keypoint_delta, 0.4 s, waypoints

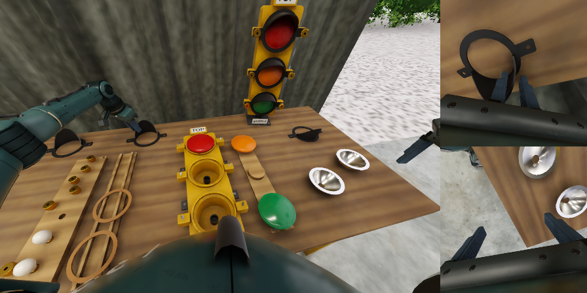R 463 281 186, 0 100 0, 0 0 100, 110. L -389 415 551, 11 96 24, -92 1 40, 22. Base. Head 3 44. Camera 1307, 0 69 72, 100 0 0

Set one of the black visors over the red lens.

R500500500 L500512500 B500500500 E500500
